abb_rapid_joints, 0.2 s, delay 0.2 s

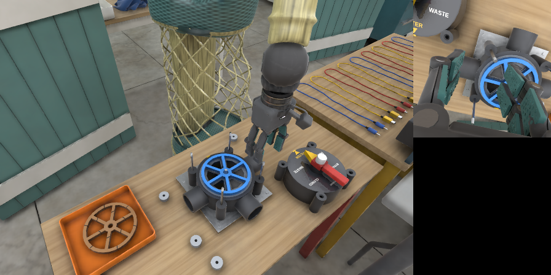R joints 134 12 -30 113 34 -24 -46, 588 -546 172, 1 -1 -100, -26 -97 1, 59. Torso joints 712. Camera 749 -975 645, -45 55 -71, 77 63 0
MoveAbsJ [133.7,12.2,-30.3,112.8,34.4,-24.3,-46.4], vmax, fine, tool0;
g_MoveTo 59.0;
Set_torso [712.0];

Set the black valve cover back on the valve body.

MoveAbsJ [130.1,3.9,-26.4,108.1,37.4,-29.2,-39.1], vmax, fine, tool0;
g_MoveTo 62.0;
